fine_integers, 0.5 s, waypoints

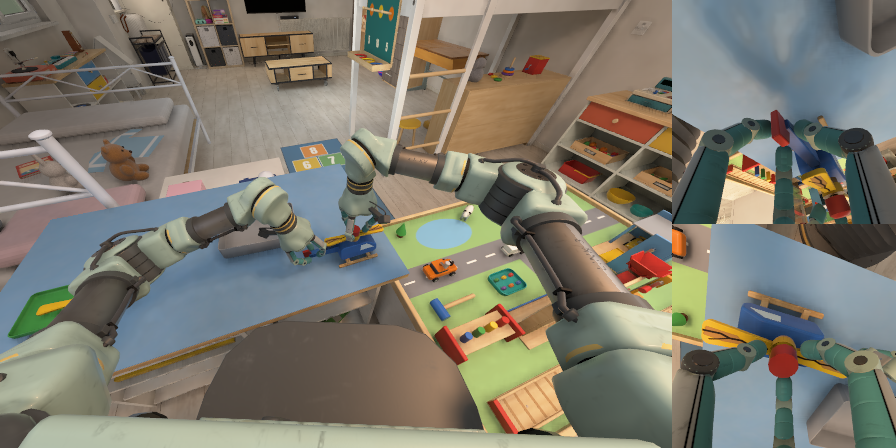R 520 -37 117, 0 0 -100, -16 99 0, 39, tips 0 -28 146, 24 14 146, -24 14 146. L 469 82 68, 12 -32 -94, 94 35 0, 23, tips 0 20 146, 17 -10 147, -16 -10 146. Base. Camera 106 3 594, 67 2 -74, 3 -100 0
52016,-3658,11725,-2482,31306,73,3928,0,-2800,14601,2370,1356,14608,-2392,1381,14639,46914,8224,6777,16164,23346,-2859,2283,0,1997,14633,1651,-1014,14679,-1628,-958,14587,0,0,0

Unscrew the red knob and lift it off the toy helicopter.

52009,-3672,11805,-2313,31318,64,3059,0,-2332,14600,2070,1156,14608,-1992,1181,14639,46886,8245,6825,16370,23259,-2915,2076,0,1987,14698,1580,-957,14642,-1616,-911,14578,-26,-33,2
